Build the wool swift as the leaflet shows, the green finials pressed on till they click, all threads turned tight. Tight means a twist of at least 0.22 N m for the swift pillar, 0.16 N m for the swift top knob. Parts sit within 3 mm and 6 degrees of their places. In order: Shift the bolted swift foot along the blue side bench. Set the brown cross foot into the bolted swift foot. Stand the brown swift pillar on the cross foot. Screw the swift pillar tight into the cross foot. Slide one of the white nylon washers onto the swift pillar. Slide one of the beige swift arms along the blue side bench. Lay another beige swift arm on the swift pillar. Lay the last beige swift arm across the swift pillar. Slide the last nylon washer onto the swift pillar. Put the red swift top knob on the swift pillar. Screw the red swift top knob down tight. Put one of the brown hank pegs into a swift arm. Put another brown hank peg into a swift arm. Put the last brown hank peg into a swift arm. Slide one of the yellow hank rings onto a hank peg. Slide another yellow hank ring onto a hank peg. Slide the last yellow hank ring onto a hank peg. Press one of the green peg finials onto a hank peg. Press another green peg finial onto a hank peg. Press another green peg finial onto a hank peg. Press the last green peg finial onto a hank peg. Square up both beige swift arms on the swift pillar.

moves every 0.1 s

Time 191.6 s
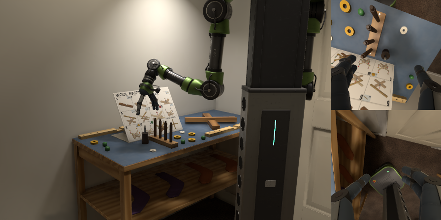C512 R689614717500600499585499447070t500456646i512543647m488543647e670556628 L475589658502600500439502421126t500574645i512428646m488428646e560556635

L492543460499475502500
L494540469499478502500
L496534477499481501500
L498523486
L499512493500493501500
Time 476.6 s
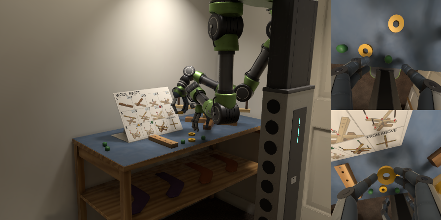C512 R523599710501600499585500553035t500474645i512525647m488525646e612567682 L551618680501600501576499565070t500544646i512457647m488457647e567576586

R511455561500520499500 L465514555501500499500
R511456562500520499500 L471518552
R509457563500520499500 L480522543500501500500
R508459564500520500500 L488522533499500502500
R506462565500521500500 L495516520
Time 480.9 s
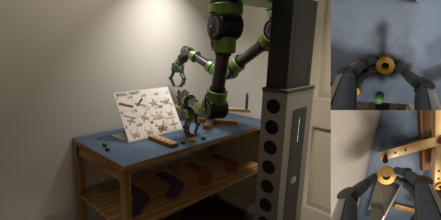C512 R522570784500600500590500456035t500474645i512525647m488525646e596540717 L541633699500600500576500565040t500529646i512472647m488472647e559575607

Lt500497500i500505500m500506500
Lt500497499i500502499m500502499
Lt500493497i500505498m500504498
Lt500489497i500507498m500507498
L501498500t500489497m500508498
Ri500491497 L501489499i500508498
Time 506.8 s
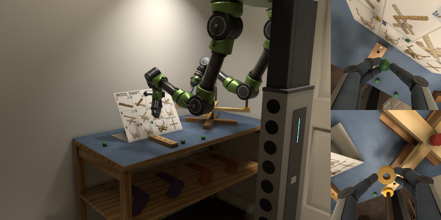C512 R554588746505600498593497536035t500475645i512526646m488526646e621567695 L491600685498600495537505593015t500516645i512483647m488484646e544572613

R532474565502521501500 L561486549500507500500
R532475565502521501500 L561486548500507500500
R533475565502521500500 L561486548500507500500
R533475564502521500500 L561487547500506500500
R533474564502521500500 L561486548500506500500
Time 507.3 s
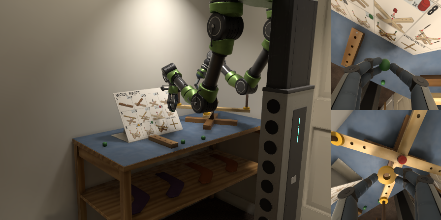C512 R566578771503600498600497509035t500475645i512526646m488526646e622561708 L515595704497600495545506589015t500516645i512483647m488484646e548571621

R532475564502521500500 L561486547500506501500
R533475564502521501500 L561486547500507500500
R533476564502522501500 L561486547500507501500
R533477564502522501500 L561486547500507500500
R533480564502523501500 L560486546500506500500
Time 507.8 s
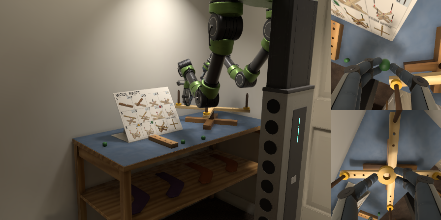C512 R579569797502600499598498480035t500475645i512526646m488526646e625553722 L539590722495600494553507585015t500516645i512483647m488484646e553566634

R533483564502524501500 L559487544501506500500
R532490561502525501500 L552488539501505501500
R529498555502525500500 L544490532501504500500
R523507542502522500500 L529492521501503500500
R516514529502518500500 L516495510
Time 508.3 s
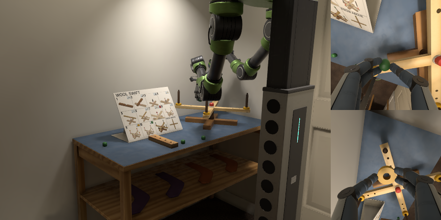C512 R592566820501600500586499449035t500475645i512526646m488526646e628543734 L558586737494600495558508581015t500516645i512483647m488484646e559560645

R509513516502512500500
L502499499
hold
hold
hold
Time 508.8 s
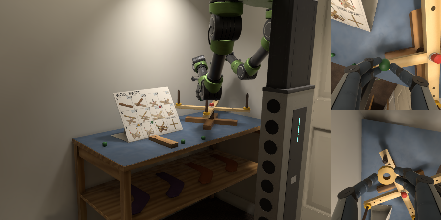C512 R594570824501600501580500441035t500475645i512526646m488526646e629543734 L560585738494600495559507581015t500516645i512483647m488484646e560560646

L500499499
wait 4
R499498497 L499499497
R498498496 L499500497
hold
R499498497 L499500497
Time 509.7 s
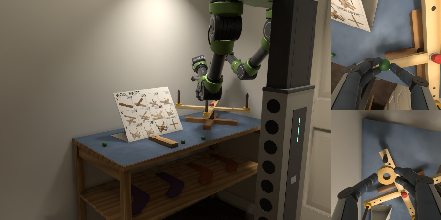C512 R593570824501600501581500441035t500475645i512526646m488526646e629543734 L560585738494600495559507581015t500516645i512483647m488484646e560560646

hold
hold
hold
R504503504
R507507509 Lt500491497i500510496m500508497
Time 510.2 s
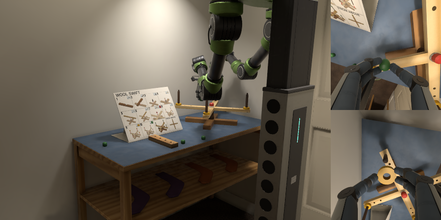C512 R594570825501600501581500441035t500475645i512526646m488526646e629543734 L559585738494600495559507581015t500516645i512483647m488484646e560560646

R510510513
R510511513
R507511510
R504512505
R502512501
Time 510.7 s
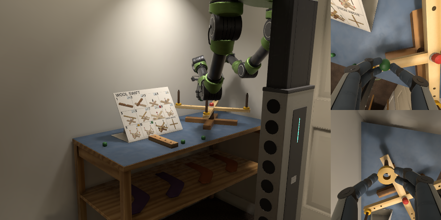C512 R597575829501600501581500441035t500475645i512526646m488526646e631541736 L559585738494600495559507581015t500516645i512484646m488485646e560560646

R501514499
R500516498
R500518498
R500525498
R500533498
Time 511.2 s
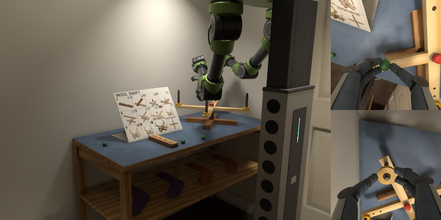C512 R597582829501600501581500441035t500475645i512526646m488526646e631542735 L559585738494600495559507581015t500516645i512484646m488485646e560560646

R500539498
R500542498
R500541498
R500536498
R500525498
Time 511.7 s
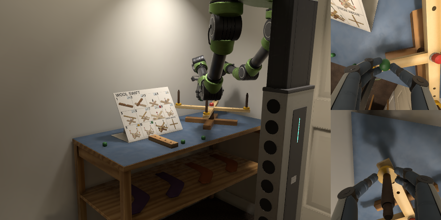C512 R597599829501600501581500441035t500475645i512526646m488526646e631544734 L559585738494600495559507581015t500516645i512484646m488485646e560560646

Rt500508498i500492498m500491498
hold
hold
R500499498
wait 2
R500498498500499500500t500504499i500496499m500496499
R500498498500498500500t500501500i500499500m500499500
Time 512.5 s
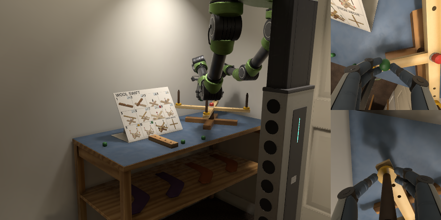C512 R597601829501600501581500441035t500474645i512526646m488526646e631544733 L559585738494600495559507581015t500516645i512484646m488485646e560560646

R500498498500499500500t500499500i500502500m500502500
R500496498500501500500t500498500i500503500m500503500
R500482498t500496500i500504500m500504500
R500465498t500491500i500508500m500508500
R500449498t500489500i500510500m500510500
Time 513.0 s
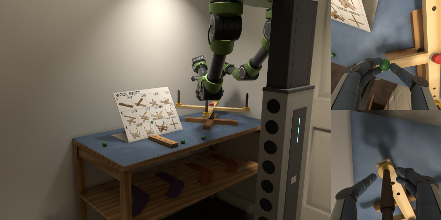C512 R597597829501600501581500441045t500469645i512531647m488531647e631544733 L559585738494600495559507581015t500516645i512484646m488485646e560560646

R500440498t500491500
R500436496
R500436491500499500500
R500448473500496499500
R500465453500493497500
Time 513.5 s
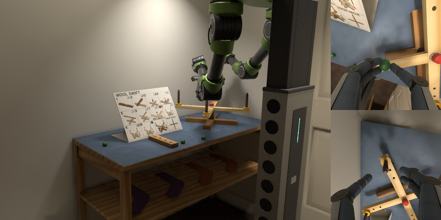C512 R597576828501600502581500441061t500461645i512538647m488539647e631543735 L559585738494600495559507581015t500516645i512484646m488485646e560560646

R500487436500492497500
R500504428500492496500
R500516424500493497500
R500523424500493497500
R500527424500493497500 L500499499
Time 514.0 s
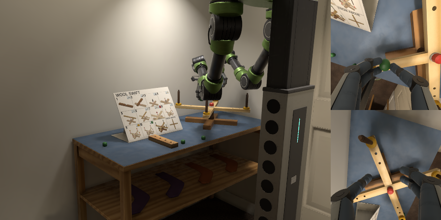C512 R597574801505600503587497450061t500460645i512538647m488539647e632558717 L559585738494600495559507581015t500516645i512484646m488485646e560560646

R500529425500493497500
R500530425499493497500
R501529426499494497500
R501529426499494497500
R501530426500494497500
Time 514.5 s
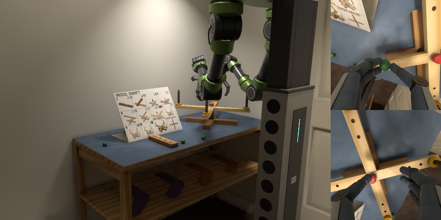C512 R596586773508600504590494458061t500460645i512538647m488539647e636571693 L559585738494600495559507581015t500516645i512484646m488485646e560560646

R501530426500494498500
R501530427500494498500
R502530427500494498500
R502530427500493497500 L503498499
R503530427500493497500 L516494503500501500500
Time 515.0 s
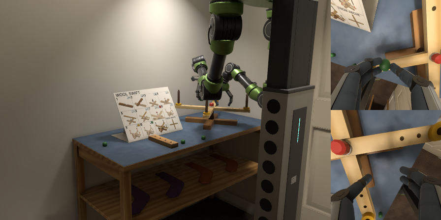C512 R596598745511599505593491465061t500460645i512538647m488539647e646576668 L559585738494600495559507581015t500516645i512484646m488485646e560560646

R504530427499493498500 L534488507500502500500
R506530428499494498500 L551483511501503499500
R507531428499494498500 L562479513501504499500
R510531428499493499500 L568477515501504498500
R513532429499492501500 L571476515501504498500
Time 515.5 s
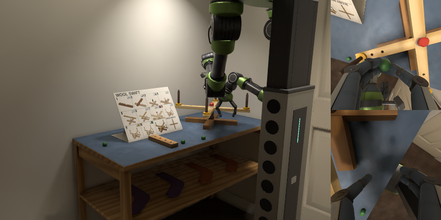C512 R597609720514599505596488473061t500460645i512538647m488539647e664573648 L575580741495600496561506579015t500516645i512484646m488485646e566556651

R517531430498492504500 L572476515501504498500
R520532431497492507500 L572476515502504498500
R523531433496492508500 L572477514502504498500
R524531436496492509500 L572477514502504498500
R522527443496493508500 L572478514502504498500
